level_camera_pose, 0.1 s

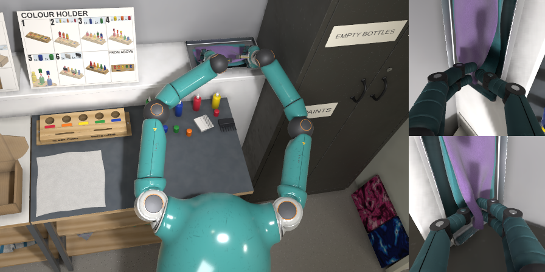R 331 1330 1317, -12 70 71, -10 -72 69, 0, tips 0 -8 147, 12 7 148, -12 8 148. L 149 1332 1270, -14 70 70, 13 71 -69, 0, tips 0 6 144, 12 -8 146, -12 -14 146. Base. Camera 1526, 9 83 55, 99 -11 0
R583832579488570571490428569000t500500500i500500500m500500500 L537833568486570570513571431000t500500500i500500500m500500500 B500500500

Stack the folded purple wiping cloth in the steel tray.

R583833579488571570489429570000t500510495i500490496m500492497 L537834567487571569514570430000t500499500i500502499
